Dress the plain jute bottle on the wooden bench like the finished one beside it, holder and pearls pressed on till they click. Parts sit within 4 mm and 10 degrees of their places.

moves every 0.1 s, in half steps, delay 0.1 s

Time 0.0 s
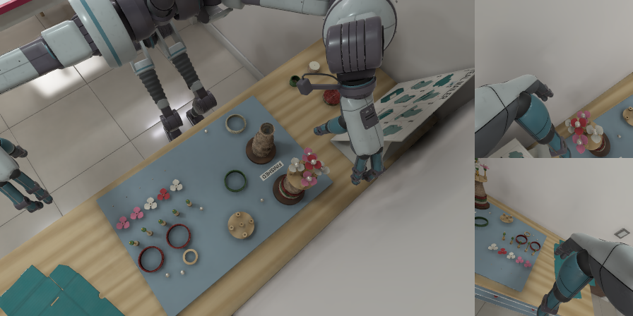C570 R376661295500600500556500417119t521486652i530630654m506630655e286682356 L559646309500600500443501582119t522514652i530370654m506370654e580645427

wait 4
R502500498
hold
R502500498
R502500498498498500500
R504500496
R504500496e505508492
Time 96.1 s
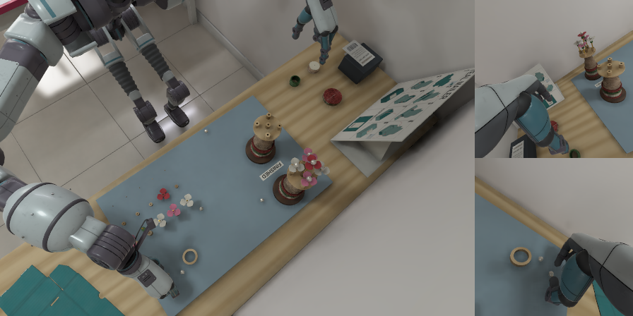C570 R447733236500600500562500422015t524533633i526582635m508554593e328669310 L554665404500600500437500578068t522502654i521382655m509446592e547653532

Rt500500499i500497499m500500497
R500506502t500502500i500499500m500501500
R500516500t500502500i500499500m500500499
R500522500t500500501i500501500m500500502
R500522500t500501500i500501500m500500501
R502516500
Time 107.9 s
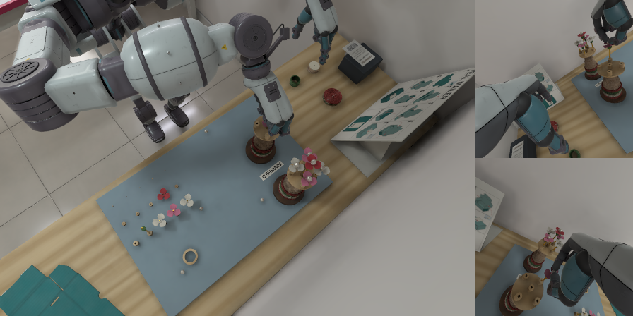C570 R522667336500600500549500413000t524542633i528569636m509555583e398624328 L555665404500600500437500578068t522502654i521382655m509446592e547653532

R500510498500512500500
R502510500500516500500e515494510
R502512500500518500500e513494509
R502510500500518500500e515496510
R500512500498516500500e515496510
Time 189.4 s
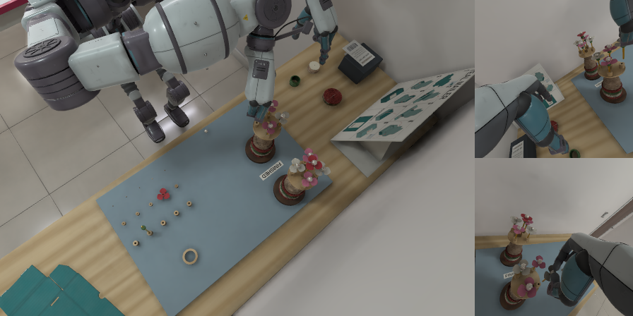C570 R514663345500600500485500401000t524542634i527569636m509555583e410619337 L555665404500600500437500578068t522502654i521382655m509446592e547653532

hold
hold
R500500502
R502504504
R504506504
R506508505e505494507
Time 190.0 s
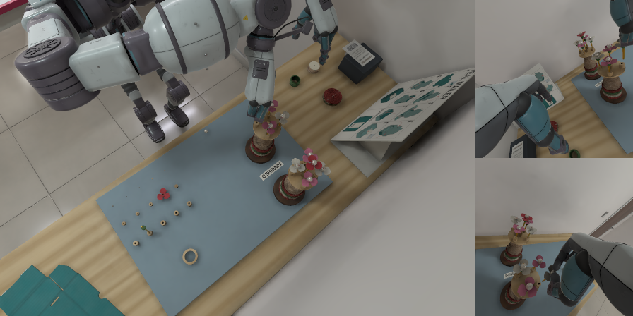C570 R514663346500600500485500401000t524542634i527569636m509555583e410619337 L554665404500600500437500578068t522502654i521382655m509446592e547653532

R506508505e501484510
R505508507e501480512
R503508506e499484510
R500508502e498492504
R498512498e496500498
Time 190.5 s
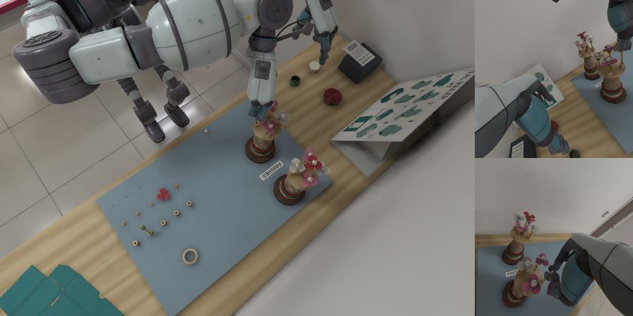C570 R515665347500600500485500401000t524542634i527569636m509555583e410616339 L554665404500600500437500578068t522502654i521382655m509446592e547653532

R496510496
R496512496
R496510496
R498510498
R498510498
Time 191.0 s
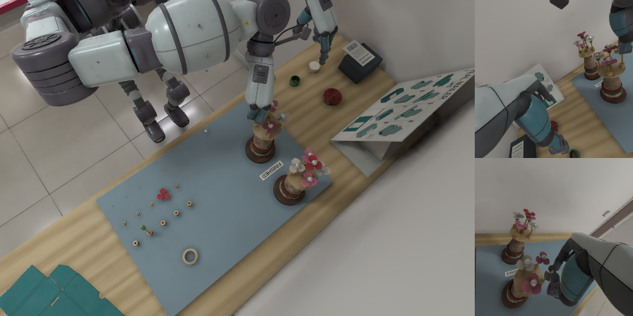C570 R514668346500600500485500401000t524542634i527569636m509555583e409616338 L554665404500600500437500578068t522502654i521382655m509446592e547653532

R498512500
R498510498
R498510500
R498510500
R498510500
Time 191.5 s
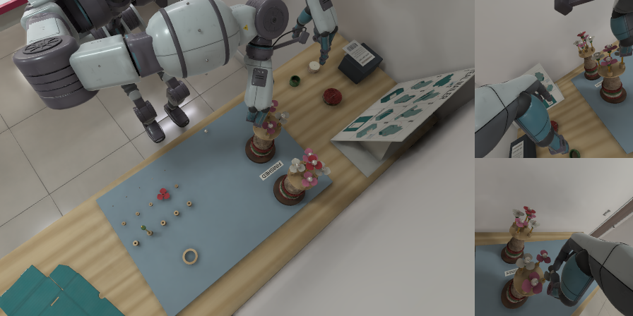C570 R514671346500600500485500401000t524542634i527569636m509555583e409618337 L554665404500600500437500578068t522502654i521382655m509446592e547653532

R500506498
R500500500
hold
hold
hold
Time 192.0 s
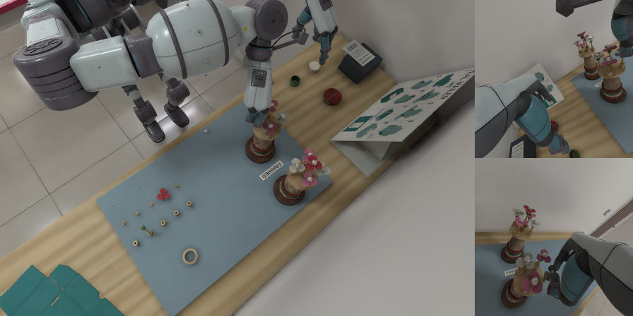C570 R514671346500600500485500401000t524542634i527569636m509555583e409618337 L554665404500600500437500578068t522502654i521382655m509446592e547653532

hold
hold
R502500500
hold
R502500500
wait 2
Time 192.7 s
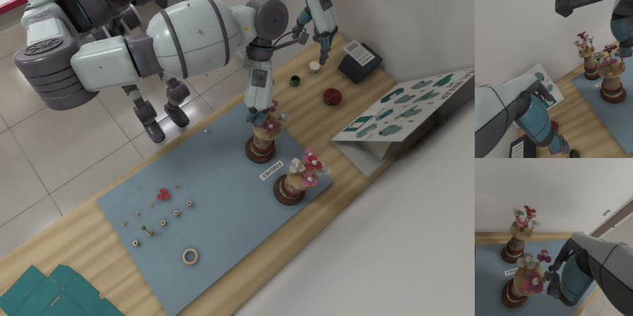C570 R514671346500600500485500401000t524542634i527569636m509555583e409618337 L554665404500600500437500578068t522502654i521382655m509446592e547653532

Rt500501500i500498499 Lt500498500i500503500
Rt500500499i500499500 Lt500494500i500506500
Rt500499500i500501500 Lt500491500i500509500
Rt500499500 Lt499490500i500510500
Rt500499500i500502500 Lt499490500i500510500
Rt500498500i500502500 Lt500490500i500511500
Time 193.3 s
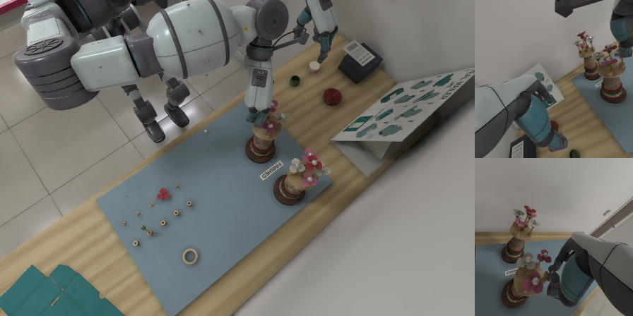C570 R514671346500600500485500401001t524541633i527570636m509555583e409618337 L554665404500600500437500578055t522494654i521392655m509446592e547653532

Rt500495500i499506500m500500501 Lt500491500i500504500
R500496500t500492500i498510499m500499505 L498496500t500498500i500504500
R500476500t500495500m500499506 L492476495500502500500t500498500e506502485
R496454500500496500500t500498500i499505500m500500506 L479456488500504500500t500498500e509496471
R473444489500492500500t500501500m500500504 L449458470500508500500i500503500e511486455
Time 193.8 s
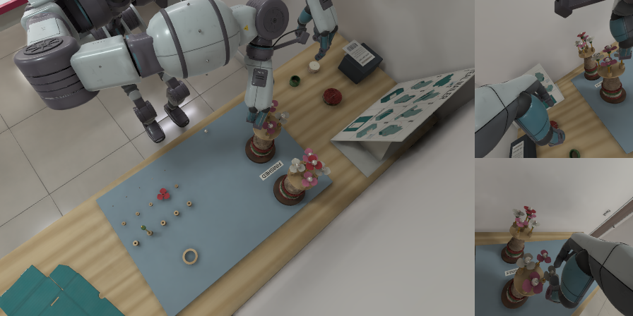C570 R514670346500600500485500401012t524534633i526579635m509554588e409618337 L554663404500600500438500578040t521484654i521401655m509446592e547653531

R444450478500488500500m500500503 L421474453500508500500t500500499i500501500e510474447
R415472465502484500500 L402490441500510500500t500500499i500501500e509470437
R402490457502484500500 L400496439500510500500t500499500e507468434
R396506457502484500500 L400502441500510500500e507472434
R398506459500484500500 L404500441500510500500e506472426
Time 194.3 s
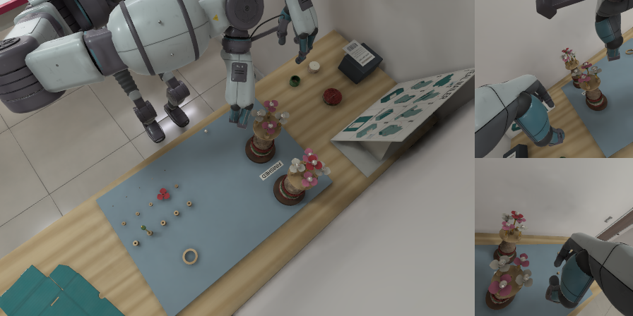C570 R499660340500600500496500400012t524535633i526581635m509554592e392614331 L535657393500600500444500583037t521482653i521403655m509446592e550647517

R396506459500484502500 L404500443500510500500e503470420
R396504459502484502500 L402500443500510502500e499468419
R396504459502484500500 L402500441500510502500e497470417
R396504459502484500500 L404500439500510502500e493468415
R396504459502484500500 L404506439500510500500e490470410
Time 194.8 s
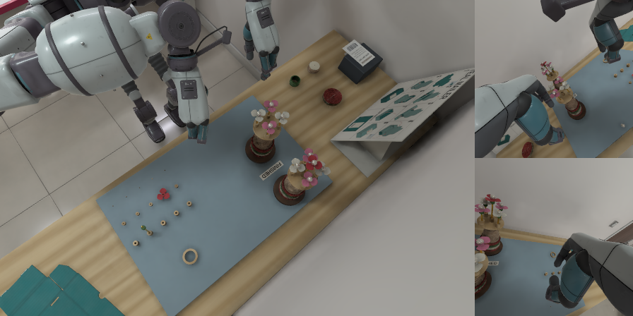C570 R473661330500600500510500401012t524535633i526581635m509554592e361619321 L511658378500600500451500587036t521481653i521403655m509446592e550640498

R396504459502484502500 L406514437500510500500e488474410
R396504459500484502500 L413526434500508500500e486484406
R398504457500484500500 L419534433500508500500e486490410
R398506459502484500500e384572497 L425548431500510502500e483500412
R398506459502484500500e387576504 L431554428498510502500e483508414
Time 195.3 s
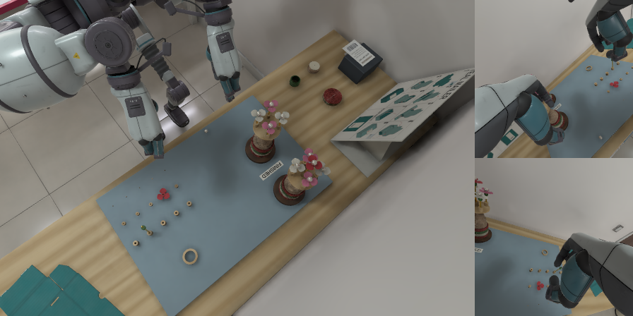C570 R447662319500600499525499403012t524535633i526581635m509554592e329628319 L488662362501600500458500591036t521481653i521403655m509446592e547634474

R398506457502484500500 L437562429498510500500e485516418
R398504457500484500500e391566522 L443568429498510500500e481522417
R398502459500484502500e396570527 L445570432500510500500e483526420
R398504459500484502500 L447570430500510502500e478528421
R398504457502484500500 L447572430498510500500e476530423
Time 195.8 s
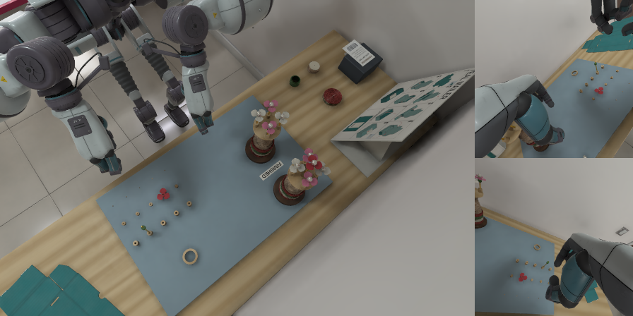C570 R420663308500600500538500408012t524535633i526581635m509554592e301647323 L472678344500600500466500594036t521481653i521403655m509446592e542637453

R398504459502484500500 L447572430498510500500e472532423
R398506459500484500500 L445572432498510500500e470534424
R402504459500484500500 L447570430498508500500e468534426
R419504465500488500500e439542542 L447572430498508500500e468540426
R442500476500492500500 L447570430498510500500e463542430
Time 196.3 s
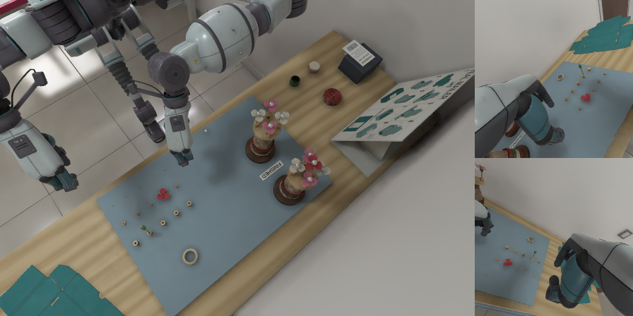C570 R394665298500600500551500414012t524535633i526581635m509554592e277659335 L458696326500600500474500597036t521481653i521403655m509446592e535645433

R469504487500496500500 L449572430498510502500e457542429
R490500495500498500500 L451572428498510502500e455538433
L449572430498510500500
L453570437498508500500
L466566458498506500500
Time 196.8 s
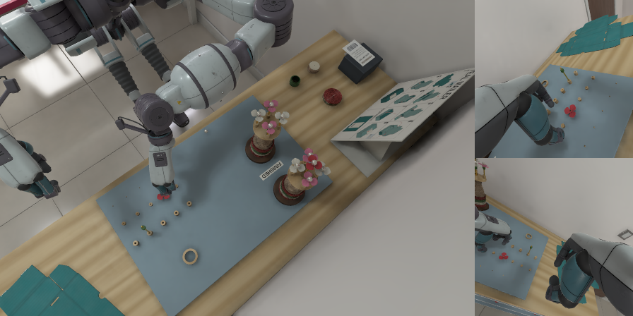C570 R386665294500600500555500416012t524535633i526581635m509554592e271663340 L445713308500600500483500599036t521481653i521403655m509446592e524655415

L484554476
L497532494
L500512500
hold
hold
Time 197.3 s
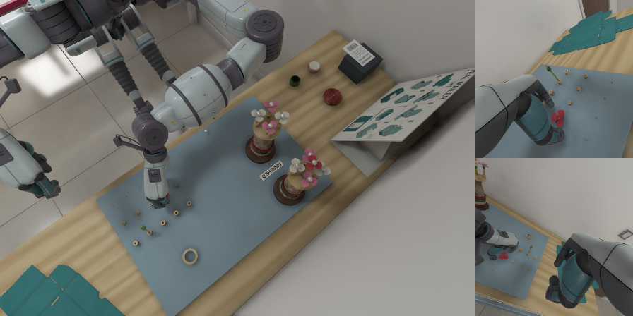C570 R386665295500600500555500416012t524535633i526581635m509554592e272663340 L440725302500600500485500599036t521481653i521403655m509446592e519663409

hold
L500518500t500497500i500504500e498502498
L498534500500498500500t500493500i501507500
L498530500t500490500i501510500
Lt500489500i501511500
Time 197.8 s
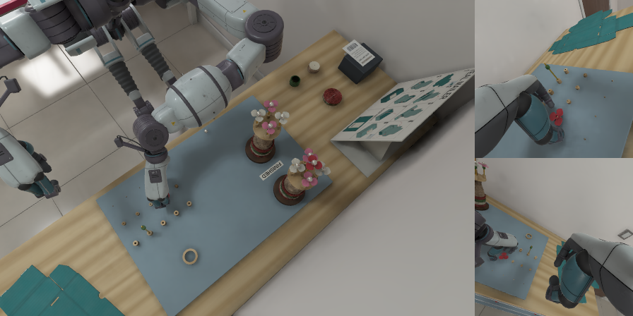C570 R386665295500600500555500416012t524535633i526581635m509554592e272663340 L440728302500600500485500599032t521478653i522407655m509446592e519664409

Lt500489500i501506500
L500500502t500501500i501506500
Lt500499499i500503499
Lt500498499i500505499m500500497
R500500500 L500494500t500494499i500504499m500501496
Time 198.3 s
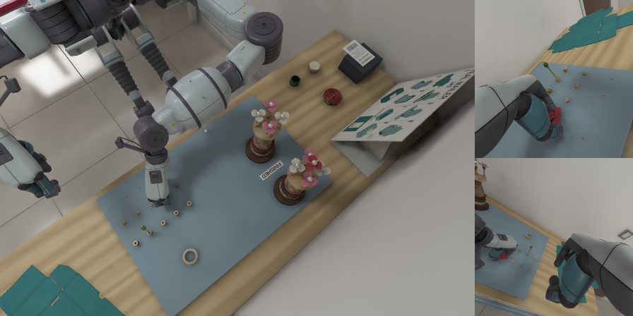C570 R386665295500600500555500416012t524535633i526581635m509554592e272663340 L439729302500600500485500599020t521472654i523416655m509446592e519665409

L500484500
L500468500500504500500t501495499m500500496
L500456496500508500500
L497446488500520500500e502472504
L496442477500530500500e500476502
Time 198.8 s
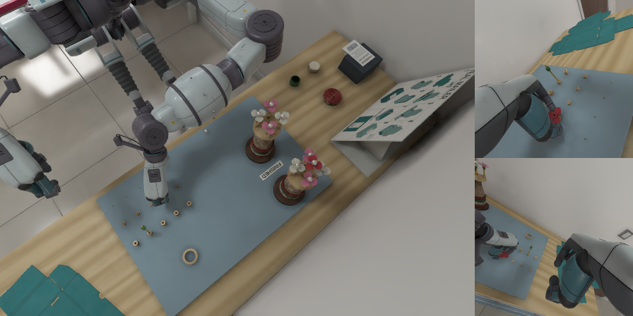C570 R386665295500600500555500416012t524535633i526581635m509554592e272663340 L439724302500600500487500599019t521470653i523417655m509446587e519663409

L495440471500536502500e496478500
L493438469500538502500
L493438469500538502500
L495444471500538500500
L494444467500538500500
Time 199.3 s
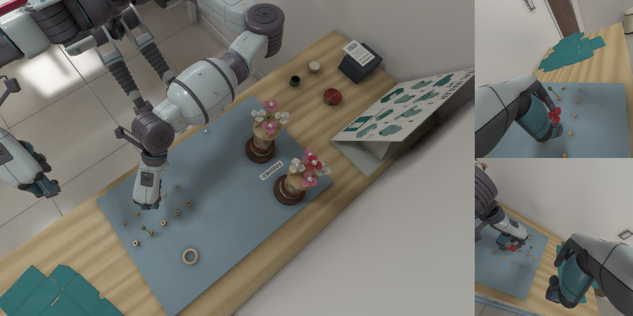C570 R386665295500600500555500416012t524535633i526581635m509554592e272663340 L438709296500600500517500599019t522470653i523417655m509446586e518657408

L492448461500538500500
L489464451500538502500
L488480442500536502500
L487496436500538500500
L485500434498538500500e435518449
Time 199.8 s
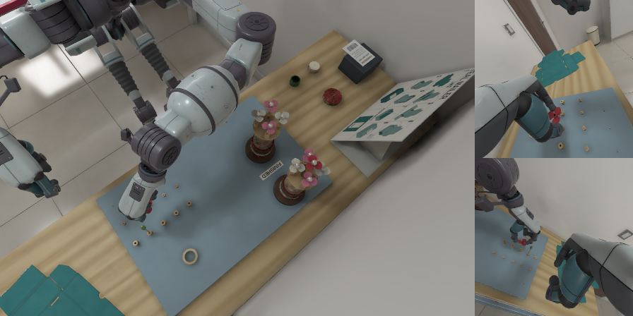C570 R386665295500600500555500416012t524535633i526581635m509554592e272663340 L436698285500600500548500588019t522470653i523417655m509446586e510660401

L487502434498538500500e429498452
L489500438498534500500e421484449
L491502453498528498500e432484462
L491510471498520498500e451494473
L497510488498512500500e477500485
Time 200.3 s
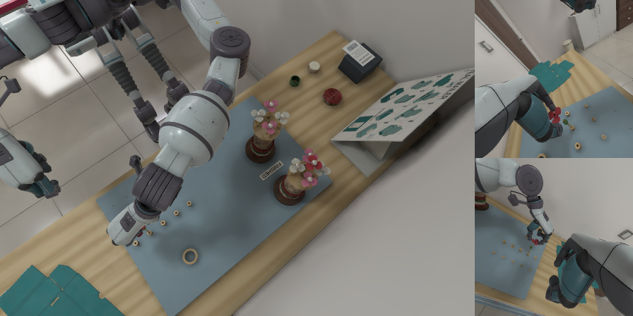C570 R386665295500600500555500416012t524535633i526581635m509554592e272663339 L432698269500600500573500569019t522470653i523417655m509446586e492660389

hold
hold
L500498500
hold
hold
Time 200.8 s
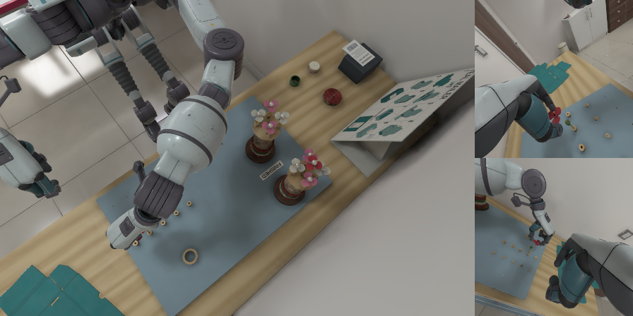C570 R386665295500600500555500416012t524535633i526581635m509554592e272663339 L432699268500600500576500564019t522470653i523417655m509446586e489660387

L502506514
L505512529
L506514537
L505512531
L500510516
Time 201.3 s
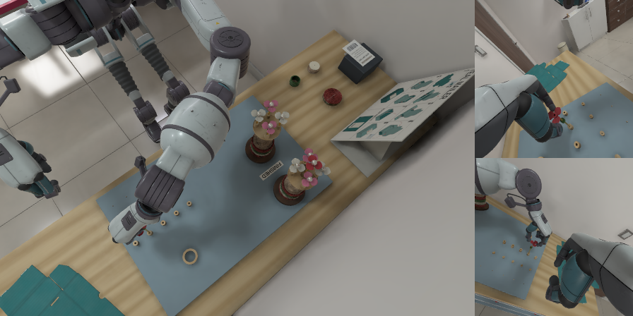C570 R386665295500600500555500416012t524535633i526581635m509554592e272663339 L433701272500600499576500565019t522470653i523417655m509446586e495661390

L498510500
L497510492
L497510492
L497510494
L499510492
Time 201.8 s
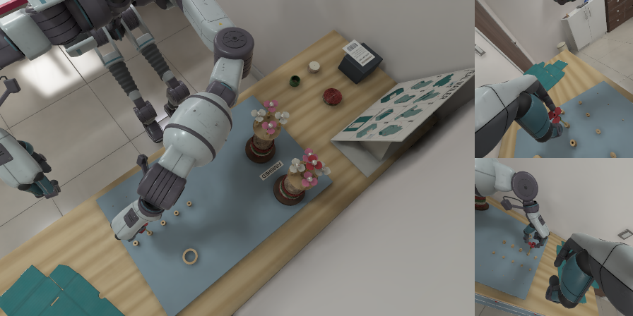C570 R386665295500600500555500416012t524535633i526581635m509554592e272663339 L432704273500600500576500565019t522470653i523417655m509446586e496663391

L499512490
L499514490
L499514490
L501512490
hold
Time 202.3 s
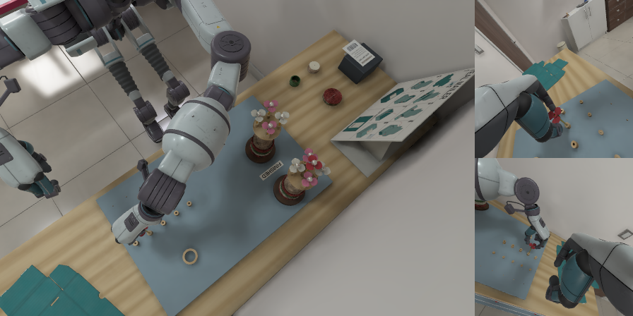C570 R386665295500600500555500416012t524535633i526581635m509554592e272663339 L432707271500600500576500565019t522470653i523417655m509446586e494665389

L500502498
L500500500
hold
hold
Rt500499500i500501500 Lt500498500i500502500
Lt499500500i500501500
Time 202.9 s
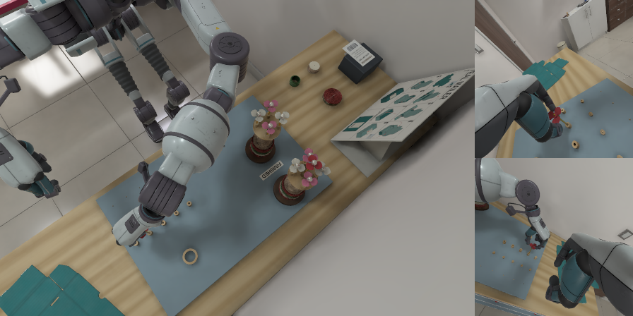C570 R386665295500600500555500416012t524535633i526581635m509554592e272663339 L432708270500600500576500565019t522470653i523417655m509446586e493665389

Lt500501500i500499500
hold
Lt501501500i500499500
R502496500 Li500499500
R509480507500494500500 Lt500505500i499495500
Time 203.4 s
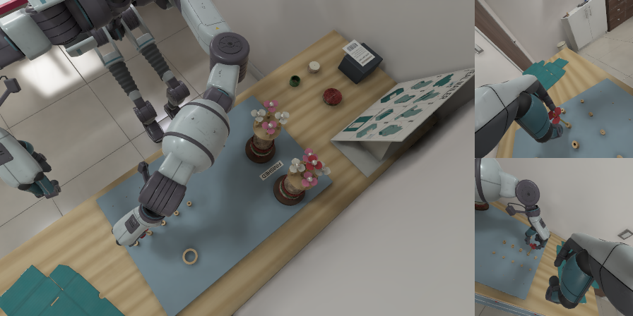C570 R386665295500600500555500416013t524535633i526582635m509554592e272663339 L432708270500600499576500565021t522472653i523415655m509446586e493665389

R522470517500488500500 L500496500t500508500i499491500m500500503
R542494535500482500500 L500474500500498500500t500509500i499489500e496478498
R563532549500480500500 L502448502500494500500e500462502
R572556558500478500500 L514430522500486500500t500502500m500500504e528448521
R572562560500476500500 L531428548500478500500e562446543
